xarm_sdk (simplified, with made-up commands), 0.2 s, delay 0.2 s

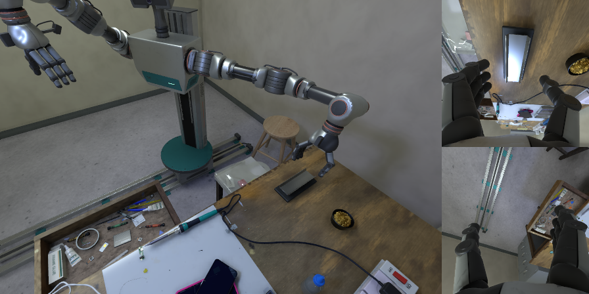R 629 15 1156, 0 0 -100, 0 100 0, 126, tips 0 -75 145, 23 74 147, 0 74 147, -23 74 147. L 338 863 875, 23 -12 -97, 48 88 0, 88, tips 0 53 145, 23 -52 147, 0 -52 147, -23 -52 147. Base. Camera 934 786 1437, -65 -32 -69, -46 89 1
right.set_servo_cartesian([628.5, 14.7, 1155.7, 180.0, 0.0, 180.0])
right.set_gripper_position(850)
right.move_thumb(0.0, -75.3, 145.1)
right.move_index(23.0, 73.6, 146.7)
right.move_middle(0.0, 73.6, 146.7)
right.move_ring(-23.0, 73.6, 146.7)
left.set_servo_cartesian([338.3, 862.7, 875.4, 179.9, 15.0, 151.5])
left.set_gripper_position(592)
left.move_thumb(0.0, 53.4, 145.2)
left.move_index(23.0, -52.0, 146.9)
left.move_middle(0.0, -52.1, 146.9)
left.move_ring(-23.0, -52.1, 146.9)
base.move(0.0, 0.0, 0.0)

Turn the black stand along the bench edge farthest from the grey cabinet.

right.set_servo_cartesian([628.6, 14.8, 1155.7, 180.0, 0.0, 180.0])
left.set_servo_cartesian([361.4, 850.2, 829.9, 180.2, 15.2, 150.6])
left.set_gripper_position(501)
left.move_thumb(0.0, 48.0, 145.2)
left.move_index(23.0, -44.0, 146.9)
left.move_middle(0.0, -44.0, 146.9)
left.move_ring(-23.0, -44.0, 146.9)
